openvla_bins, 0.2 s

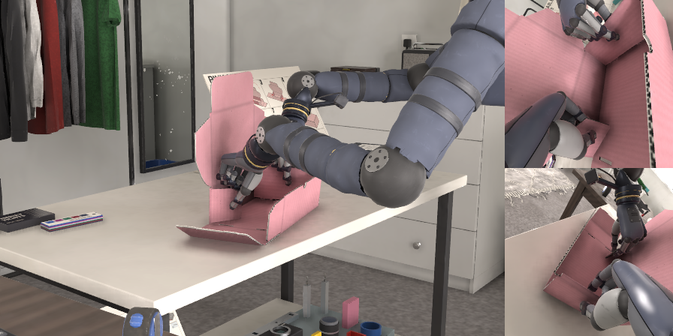R 85 25 1626, 0 97 23, -43 21 -88, 0, tips 15 39 122, 16 61 124, 7 45 63, -10 42 56, -22 41 51. L -39 72 1479, -39 87 30, 20 39 -90, 0, tips 15 -44 121, 16 -55 124, 6 -46 62, -10 -43 56, -22 -42 51. Base. Camera 413, 0 -98 -21

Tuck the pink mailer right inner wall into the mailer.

128 138 130 128 128 128 0 128 128 128 128 128 128 128 128 128 128 128 128 128 128 128 128 128 128 128 128 128 0 128 128 128 128 128 128 128 128 128 128 128 128 128 128 128 128 128 128
